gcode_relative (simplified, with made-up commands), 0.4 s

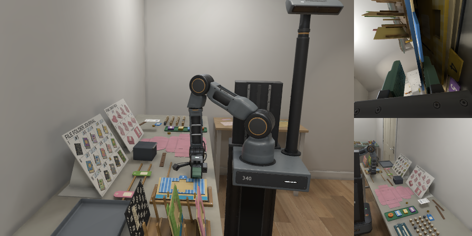R 160 -260 54, 96 11 -27, -27 -4 -96, 32. Base. Camera 1277 -139 581, -96 -18 -22, -19 98 1

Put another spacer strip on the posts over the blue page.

G91 G1 X0.0 Y0.0 Z0.0 A0.0 B0.0 C0.0 S47.1
